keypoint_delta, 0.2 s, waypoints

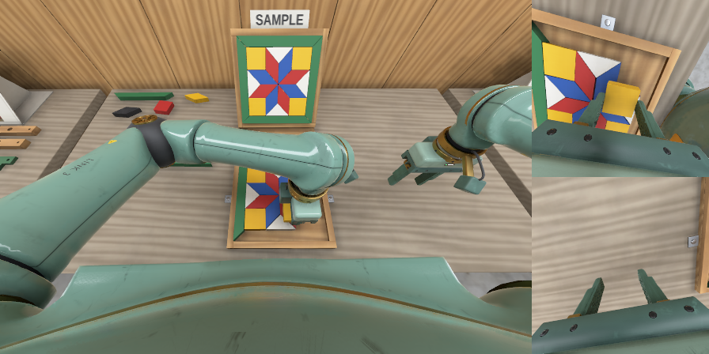R 358 398 210, 1 100 -1, -100 1 0, 60. L 71 418 141, -2 100 0, 1 0 -100, 53. Base. Camera 486, 0 88 48, 100 0 0

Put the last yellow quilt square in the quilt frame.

R499501500500499501500499501 L526503489503500509504500489 B500500500
